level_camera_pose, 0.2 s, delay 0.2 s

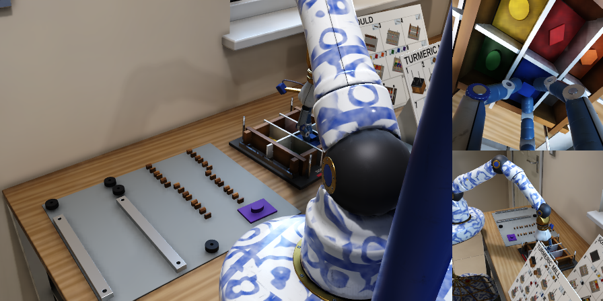R 226 598 1012, -1 100 -1, 76 2 65, 21, tips 0 -18 146, 15 9 146, -17 9 146. Base. Camera 662, 0 54 84, 100 -1 0
R556650503499600499576502565021t500500500i500500500m500500500 B500500500

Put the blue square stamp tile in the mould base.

R556652503499600499576502565006t500506497i488495495m513495494
